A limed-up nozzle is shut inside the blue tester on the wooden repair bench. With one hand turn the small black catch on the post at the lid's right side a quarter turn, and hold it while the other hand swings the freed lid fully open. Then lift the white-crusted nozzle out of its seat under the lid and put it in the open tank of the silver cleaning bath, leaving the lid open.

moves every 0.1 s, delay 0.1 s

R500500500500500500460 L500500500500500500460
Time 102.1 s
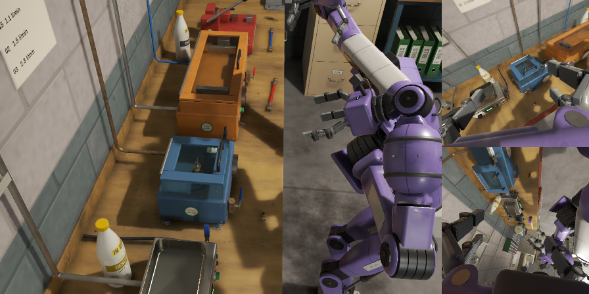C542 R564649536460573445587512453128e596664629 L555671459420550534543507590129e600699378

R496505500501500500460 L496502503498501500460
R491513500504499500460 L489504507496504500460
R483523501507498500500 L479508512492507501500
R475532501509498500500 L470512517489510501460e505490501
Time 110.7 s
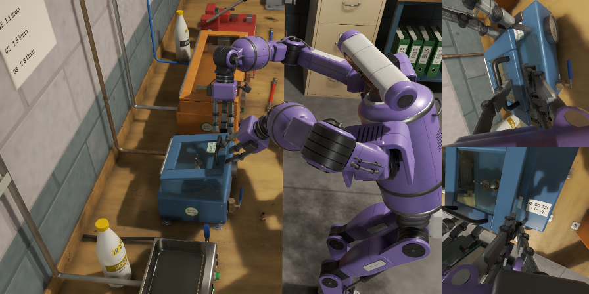C542 R498740540496593463510537592011e563706614 L499734505436573524574567492039e558654416

L470464504
L466467504
L465470504
L465473504
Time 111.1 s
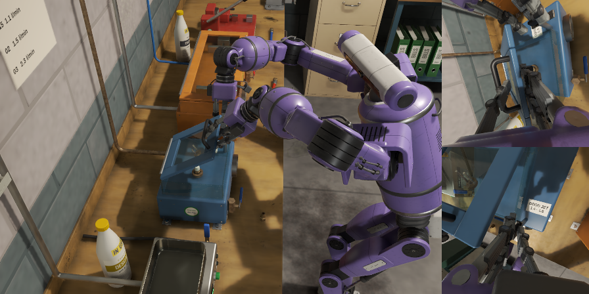C542 R498740540496593463510537592011e563706614 L489720506436573524574567492034e560652417

L464474504501500500500
L464474504e491498512
L466473504500500500500e488503510
L468471503e489502512
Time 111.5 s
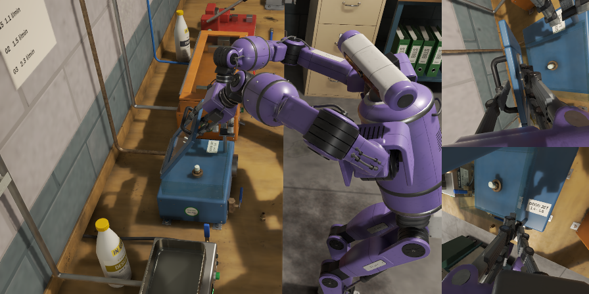C542 R498740540496593463510537592011e563706614 L473709508437574524575566493034e557650423

L469471503e491499515
L468475503e488502515
L468484504500500500500e485505516
L469491503e486505517
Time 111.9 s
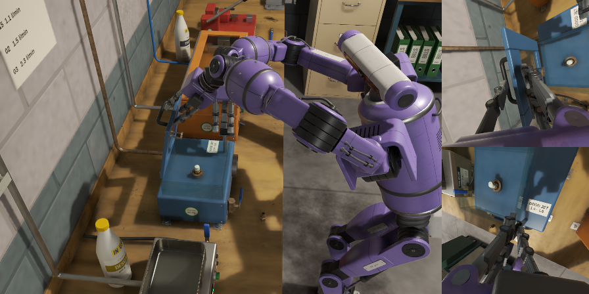C542 R498740540496593463510537592011e563706614 L458696509438574524575566492035e550651431

L472494504e488506515
L478497503e488508511
L482497502e491506509
L487498501
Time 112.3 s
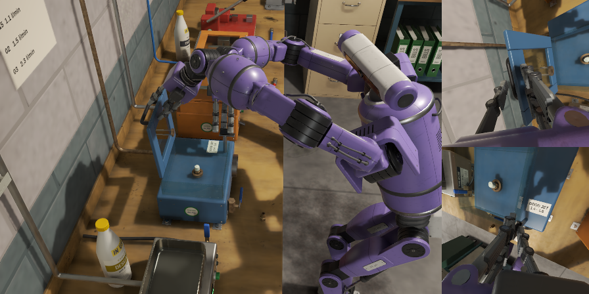C542 R498740540496593463510537592011e563706614 L447693510438575524575565492035e544654437

L493500501
L496501501
hold
hold
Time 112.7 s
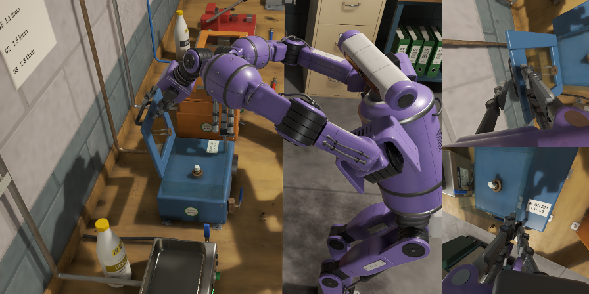C542 R498740540496593463510537592011e563706614 L444693510438574524575566492035e544654438

R499501500499499500513 L508500499501499499503
L519499498502499499500
R499500501 L533499495503497498500
R499498501 L544503493504494495500
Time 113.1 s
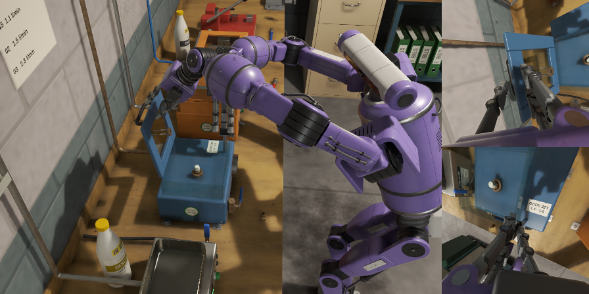C542 R498740540496593463510537592011e563706614 L450693510438575524576565495035e547653433

R500492504 L548514492506491492500
R501485507 L547526491508489490500e511508471
R503477511500501501500 L543537489510487488500e506513472
R508471515500503503500 L537543489510486488500e504515475
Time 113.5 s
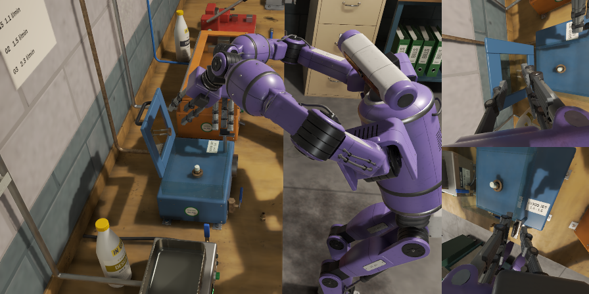C542 R498736542496593463510538592024e564703615 L470701507443579524582556513038e553655420

R518472522499508507500 L529548490510486488500
R528480529498513511500 L522553491510486487500
R531484530498514513500 L515553493510487488500
R531488527498514512500 L510552493509488490500
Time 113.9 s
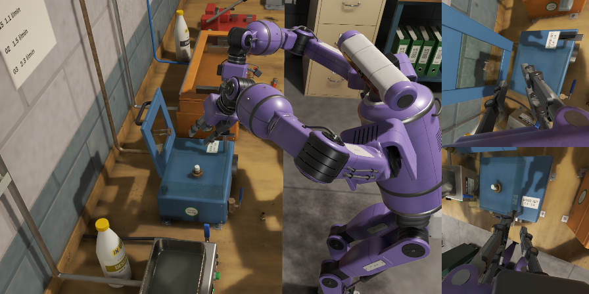C542 R507725552478590463518541590024e580699631 L482722502452584526585537538038e553662413

R526491521498512510500 L506547493507490491500
R521494517498509508500 L504538494506492492500
R514496513499507506500 L502527496505494495500
R509497509500504504500 L501518498503496497500
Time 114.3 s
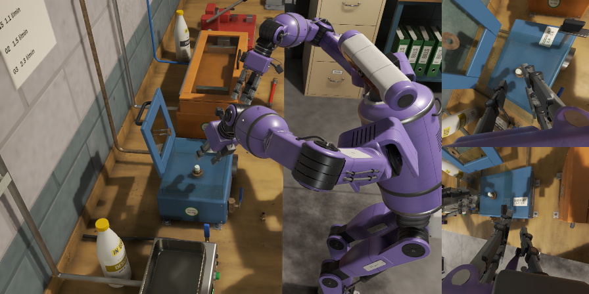C542 R517721562459584466526547585024e598698641 L484741500458586529581521554038e551665412

R505498504500502501500 L501509499
hold
hold
hold
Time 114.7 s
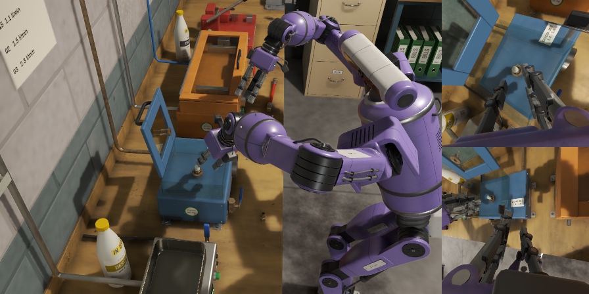C542 R519721563456584467527547584024e600698642 L484744499459586529581519556038e551665412

L497504502498500496500
L493509504495500493500
L489515507492500490500e482491535
L488518510490500487500e477495542
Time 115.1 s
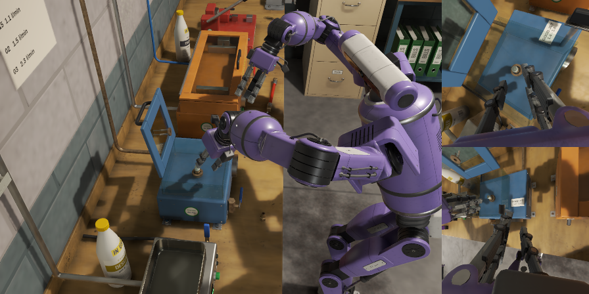C542 R519721563456584467527547584024e600698642 L482747500466591525582516555038e546663421

L489519510491500487500
L492518508493500490500e481506532
L495517504495500494500e485512519
L497517502497500496500e488514510
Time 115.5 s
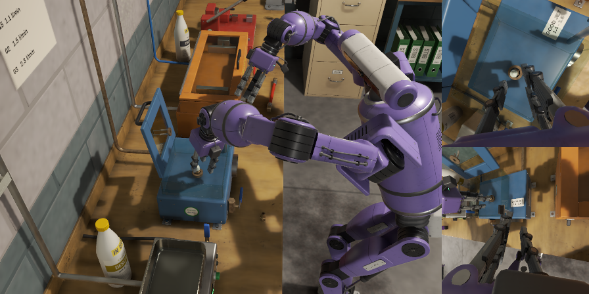C542 R519721563456584467527547584024e600698642 L478755504482598513584508554038e537665435

L498516501498500498500e491513505
Re502497501 L498512501499500499500e494510502
L500507500
L500502500
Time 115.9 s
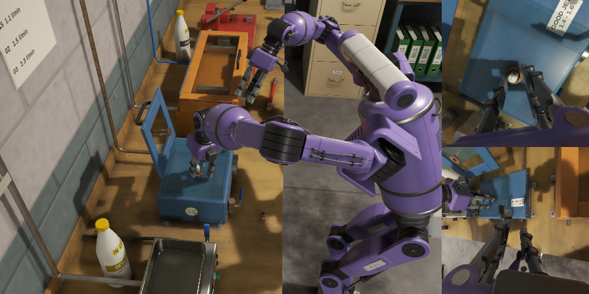C542 R519721563456584467527547584024e600697642 L477761505486598510584506554038e534669437

hold
L500500500500500500471
hold
hold
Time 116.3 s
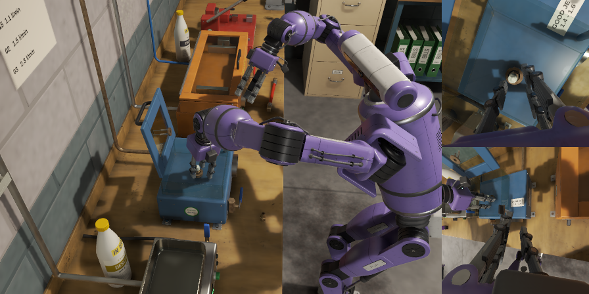C542 R519721563456584467527547584024e600697642 L477762505486598510584506554038e534669437

hold
hold
hold
hold
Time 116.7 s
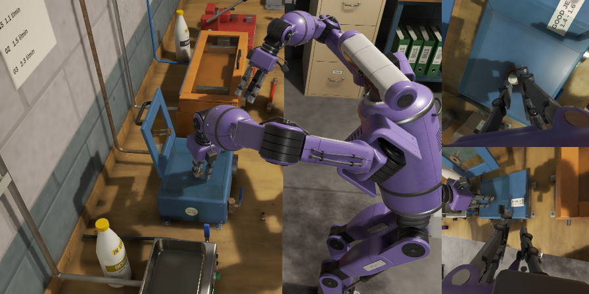C542 R519721563456584467527547584024e600697642 L477761505486598510584506554017e534669437

hold
L500492500
L500482500
L502474500502500503500
L504468498505500507500
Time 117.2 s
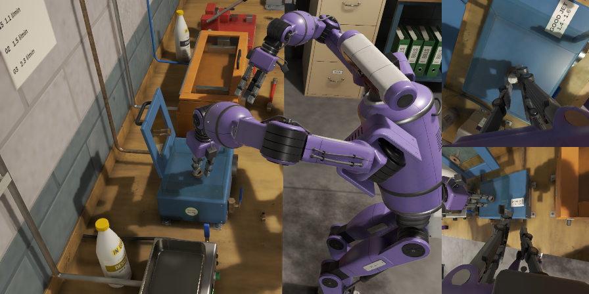C542 R519721563456584467527547584024e600697642 L477756505485598511584507554017e535668436

L505456494508499510500
L506449487509498513500e526498454
L503460469508495513500
L498478451507491512500
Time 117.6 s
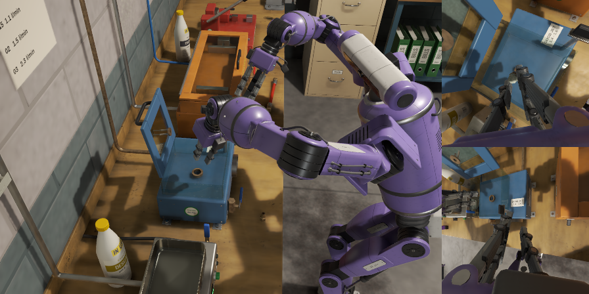C542 R519721563456584467527547584024e600697642 L480736498465591522580516558017e548666415

L493493441506490509500
L492502438504489507500
L492505438503488506500
L493506438502488505500e529540463
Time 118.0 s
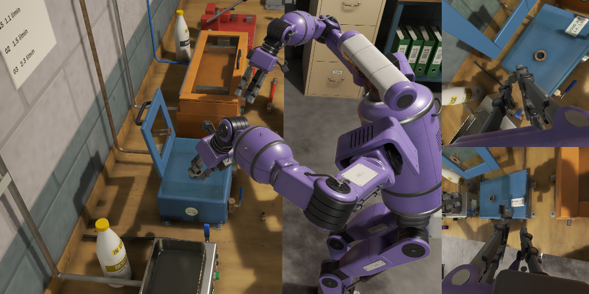C542 R519721563456584467527547584024e600697642 L477734475452585523569520570017e558678397

L493507437501488504500e529536470
L493507436501488502500
L493507436500488500500
L493507437499489498500
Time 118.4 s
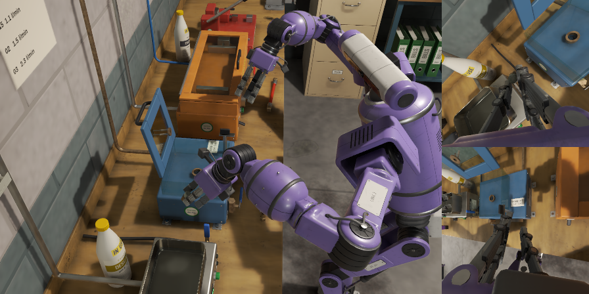C542 R519721563456584467527547584024e600697642 L475737444444582515553520583017e573698382

L493508437499488496500
L493509437499488495500e513507494
L493510437498488493500
L494513440498489491500
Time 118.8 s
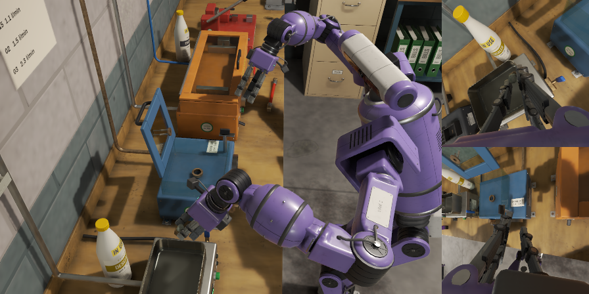C542 R519721563456584467527547584024e600697642 L472741417449586505539518590017e579703379

L494523452498491487500
L495534466498493483500
L496535483498496483500
L497530495499499485500
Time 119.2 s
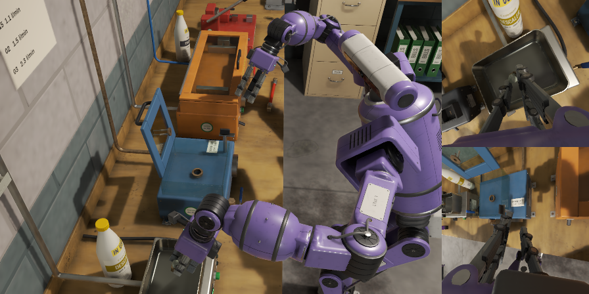C542 R519721563456584467527547584024e600697642 L470754401470595500533511594017e571696383

L498522499499500489500
L499517500500500493500
L500514500500500496500
L500512500500500498500
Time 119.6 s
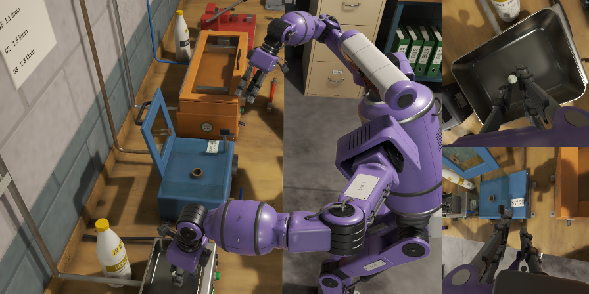C542 R519721563456584467527547584024e600697642 L470763401482598499534507594017e563688389

L500507500
hold
hold
L500501500500500500519
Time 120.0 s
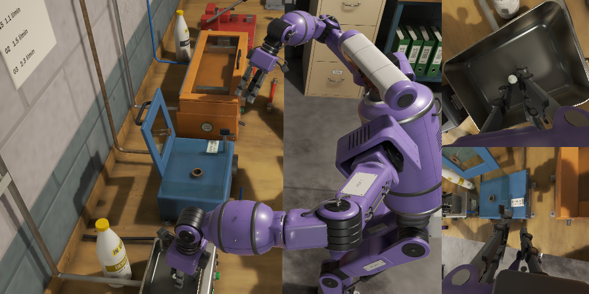C542 R519721563456584467527547584024e600697642 L470764401483598500534507594017e563687390

hold
hold
hold
hold
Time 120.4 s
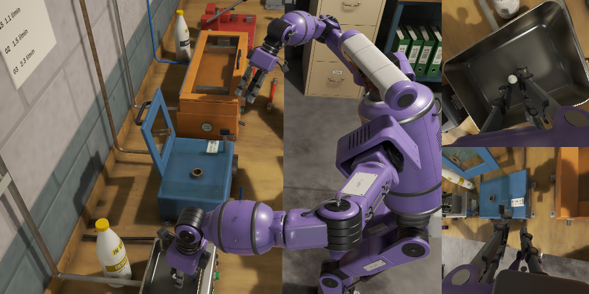C542 R519721563456584467527547584024e600697642 L470764401483598499534507594023e563687390

L500500500
hold
hold
L500498500
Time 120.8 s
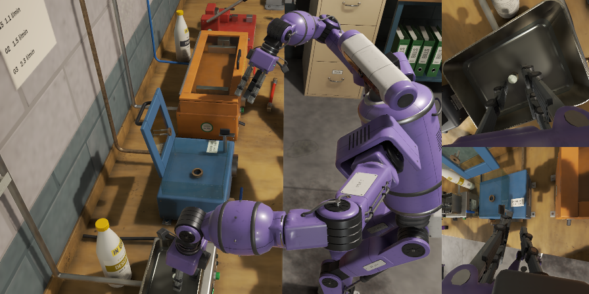C542 R519721563456584467527547584024e600697642 L470764401483598499534507594036e563687390

L501492500
L502484500
L504472500500500503500
L507464501500500506500
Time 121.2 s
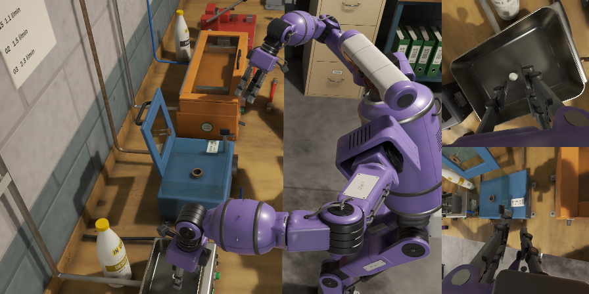C542 R519721563456584467527547584024e600697642 L471757401481598500534507594036e566691387

L511465500500500510500e527526480
L512470500500500514500
L513473499499500515500
L512475500499500515500
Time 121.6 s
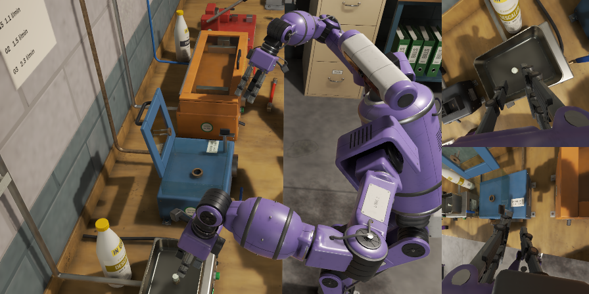C542 R519721563456584467527547584024e600697642 L476743402462593499532514594036e578703379

L511478500500500513500
L509482500500500511500
L506488500500500507500
L504492500500500504500
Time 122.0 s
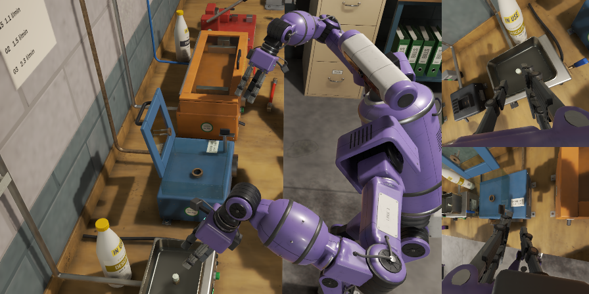C542 R519721563456584467527547584024e600697642 L480735402447585498529520594036e587712376

L502496500500500502500
L500499500
hold
hold
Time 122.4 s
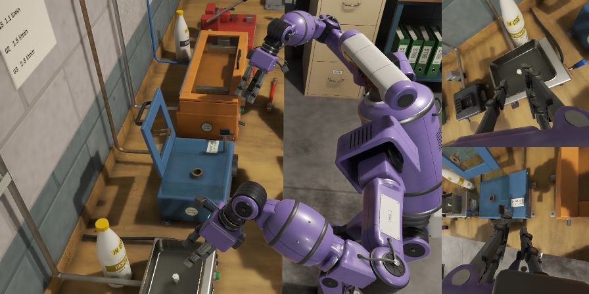C542 R519721563456584467527547584024e600697642 L480734401446584498529520594036e588713376

hold
hold
hold
hold
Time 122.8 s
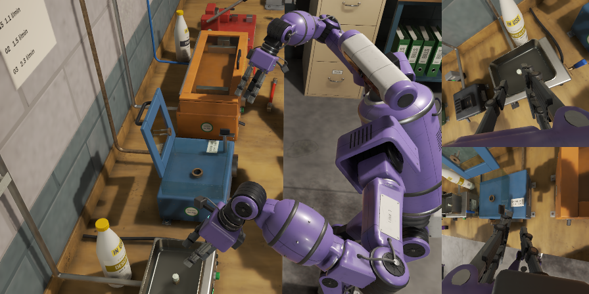C542 R519721563456584467527547584024e600697642 L480734402446584498529520594036e588713376

hold
hold
hold
hold
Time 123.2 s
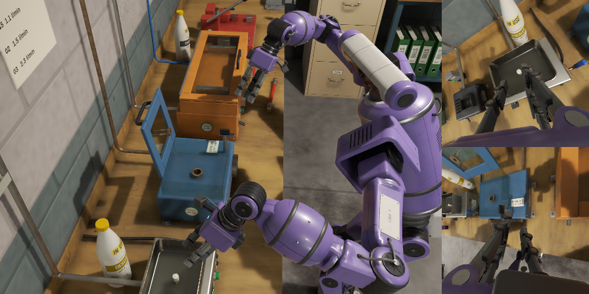C542 R519721563456584467527547584024e600697642 L480734402446584498529520594036e588712376

hold
hold
hold
hold
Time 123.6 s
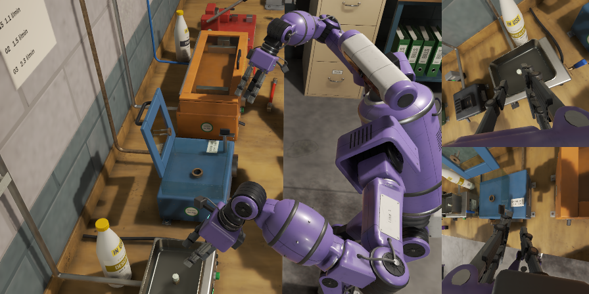C542 R519721563456584467527547584024e600697642 L480734402446584498529520594036e588712376

done
